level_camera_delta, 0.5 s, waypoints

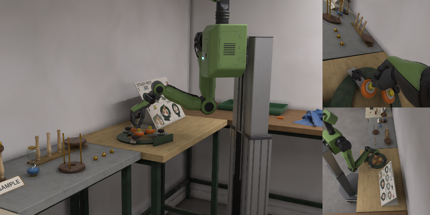R -118 457 1933, 0 100 0, -100 0 -5, 0, tips 15 43 124, 24 52 125, 6 51 126, -10 41 61. Base. Camera 537, 0 18 98, 100 -1 0

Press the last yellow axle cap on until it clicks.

R500512501t501516495i498494498m499493496r500501498 B500500500
